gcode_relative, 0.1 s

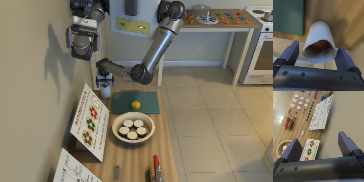R 609 22 638, 64 31 -70, 69 -63 35, 94. L 132 -186 92, -12 -6 -99, 45 -89 0, 92. Base. Camera 1296 525 1044, -74 -30 -60, -39 92 1

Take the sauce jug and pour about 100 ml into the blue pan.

T2 G91 G1 X0.3 Y-0.4 Z-3.6
